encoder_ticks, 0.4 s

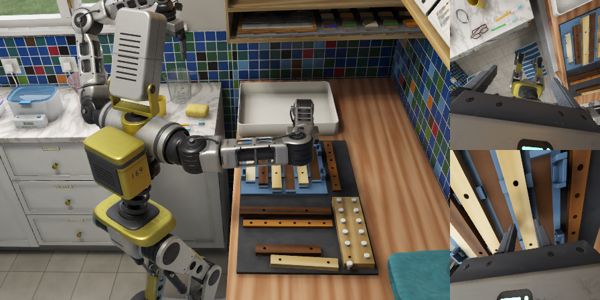R joints 97 59 -105 91 -86 81 -4, 474 -337 61, 0 0 -100, 58 -82 0, 35. L joints 156 26 -111 88 147 -105 58, 323 111 427, 0 0 -100, 0 -100 0, 110. Torso joints 402. Base. Camera -727 -1005 1132, 61 52 -60, 62 -78 -6
3156,2716,853,3078,1066,2975,1999,35,3821,2349,787,3047,3719,850,2710,110,402,0,0,2048

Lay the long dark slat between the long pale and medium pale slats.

3183,2818,865,3194,1058,3010,1845,39,3821,2348,787,3047,3719,850,2710,110,402,0,0,2048
